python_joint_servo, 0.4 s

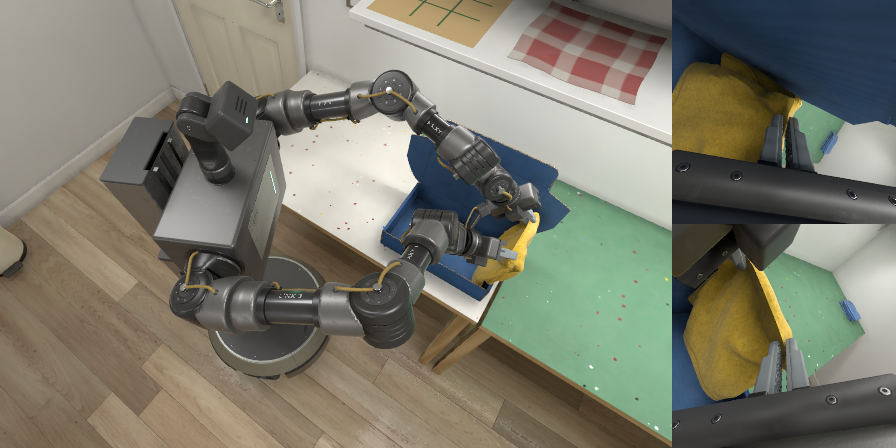R joints 110 6 -111 85 -52 -39 100, 743 -21 218, 89 11 -45, 44 -48 76, 7. L joints 114 0 -124 57 -52 -1 -116, 801 90 221, 70 2 -71, 71 1 70, 6. Torso joints 609. Base. Camera 387 -484 1060, -8 50 -86, 99 14 -1
right.servo_j([1.915, 0.110, -1.934, 1.487, -0.906, -0.680, 1.741])
right.gripper.move(0.007)
left.servo_j([1.995, -0.006, -2.168, 0.996, -0.908, -0.015, -2.017])
left.gripper.move(0.006)
torso.move(0.609)
base.move(0.000, 0.000, 0.000)

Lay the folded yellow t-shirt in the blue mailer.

right.servo_j([1.901, 0.106, -1.929, 1.501, -0.920, -0.691, 1.760])
left.servo_j([1.990, -0.013, -2.175, 0.990, -0.929, 0.011, -2.027])
left.gripper.move(0.007)
base.move(0.000, 0.000, -0.001)
